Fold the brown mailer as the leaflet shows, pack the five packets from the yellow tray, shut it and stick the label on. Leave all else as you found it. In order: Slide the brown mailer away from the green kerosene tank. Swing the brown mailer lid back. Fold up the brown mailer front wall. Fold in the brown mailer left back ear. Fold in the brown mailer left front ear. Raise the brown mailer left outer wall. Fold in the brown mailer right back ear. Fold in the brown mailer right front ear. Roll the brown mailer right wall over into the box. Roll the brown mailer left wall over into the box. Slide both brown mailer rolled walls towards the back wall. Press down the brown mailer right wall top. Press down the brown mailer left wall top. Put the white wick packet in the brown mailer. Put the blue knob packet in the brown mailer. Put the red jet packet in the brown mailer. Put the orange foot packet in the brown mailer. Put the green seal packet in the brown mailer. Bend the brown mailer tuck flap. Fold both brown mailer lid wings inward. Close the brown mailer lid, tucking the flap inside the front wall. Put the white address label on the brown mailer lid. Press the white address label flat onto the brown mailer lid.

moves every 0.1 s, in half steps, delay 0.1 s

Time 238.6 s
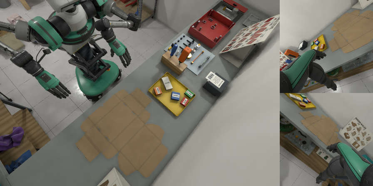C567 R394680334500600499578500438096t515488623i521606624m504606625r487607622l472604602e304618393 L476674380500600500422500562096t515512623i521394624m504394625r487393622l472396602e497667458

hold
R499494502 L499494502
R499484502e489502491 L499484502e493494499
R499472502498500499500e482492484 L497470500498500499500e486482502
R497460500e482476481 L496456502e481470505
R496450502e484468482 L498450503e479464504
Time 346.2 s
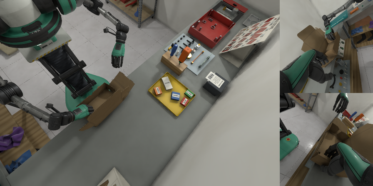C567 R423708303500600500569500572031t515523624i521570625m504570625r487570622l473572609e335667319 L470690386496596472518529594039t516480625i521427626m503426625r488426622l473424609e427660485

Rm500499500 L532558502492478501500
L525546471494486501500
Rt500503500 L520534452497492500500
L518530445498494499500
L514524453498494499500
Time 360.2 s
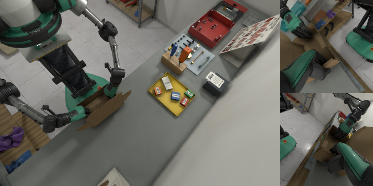C567 R420707302505600504572493569003t514539622i516557624m504557624r488557621l472558610e331668320 L465709340519597514575476562004t516463623i518444624m504444622r487445620l473444608e457660425

R501498496504500495500
R500498497504500495500
R500498497505502497500
R498500496505502497500
R498498496504502495500t505529486m501491496
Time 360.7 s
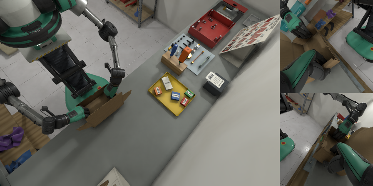C567 R420707301508599508572489569003t514539622i517557624m504557624r488557621l471558609e331668320 L465709340519597514575476562004t516463623i518444624m504444622r487445620l473444608e457660425

R498498496504502495500
R500498497504502495500
Ri503480491m500490495l500496499
hold
hold
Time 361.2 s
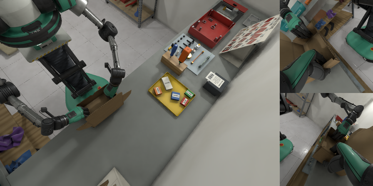C567 R420707301511599510571485568003t515539622i521557625m504557624r488557621l472558610e330668320 L465709340519597514575476562004t516463623i518444624m504444622r487445620l473444608e457660425

R501502498491502508500t503529486i499482492l499497499
R504504501482502519500
R504506501478502521500
R504506501479500519500
R504506501482500519500 Lt504467483i501518492m500505498
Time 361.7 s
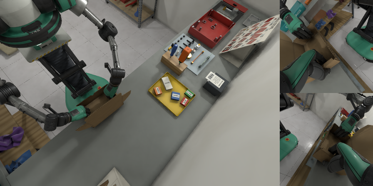C567 R420708301499600498573502569003t516539623i521557625m504557624r488557621l471556609e332667319 L465709340519597514575476561004t515463623i518444624m504444622r487445620l473444608e457660425

R504506501485502516500
R503508502486502514500i499483493m500490495r500497499l502500500
R503510502486500514500
R502512501485500516500
R502514501485500516500
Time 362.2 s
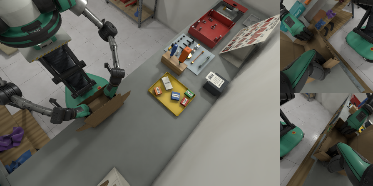C567 R421709302485598485571521567003t515537623i521556625m504556623r488555620l473555609e336665318 L465709340519597514575476561004t514463623i516444624m503444622r487445620l473444608e457660425

R502516501486500517500
R501518498488500516500t503532484i499485494m501492496
R500518497491500511500
hold
R497514498503500500500
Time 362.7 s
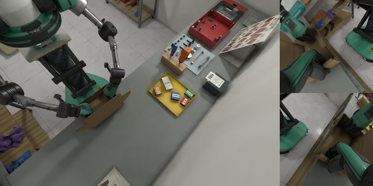C567 R421709302476594476568534564005t516536624i520555624m504556622r488554620l473555609e340664317 L465709340519597514575476561004t514463623i517444624m503444622r487445620l473444608e457660424

R495512496509500495500
R497510495511500493500
R497508495509500492500
hold
hold
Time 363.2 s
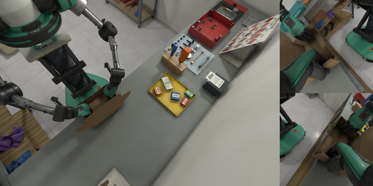C567 R421709302483597483570524567004t515537623i520556624m504556622r488555620l473555609e337665317 L465709340519597514575476561004t514463623i517444624m503444622r487445620l473444608e457660425

R500508497
hold
Rt502530485i501486494 Lt506469484m501505498
R500504497t501528487i501487495r500499500 L503506502t505471486i503517493r500501500
R502500497t501526488i500489496m501493497 L506498502t505472488i503516494m501504499
R517498491t500525489i499491497 L520498498503498500500t505474489i503515494
R538498484500498500500 L536498493500496500500t504475489
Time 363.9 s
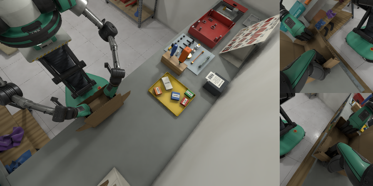C567 R421709301483597483570524567004t515537623i522556625m504556623r488555621l473555609e337665317 L465709340519597515575476561004t515463623i518443624m504443623r487444620l473444608e457660424

R549498483500496500500t500524489 L547500489500496500500t503476489
R552500483500496500500 L550500488500496500500i500515494
R552500480500496500500t500523490 L548500487501496498500t501477490
R552500480500494500500 L546500488501496498500
R552500480 L546500488501496498500
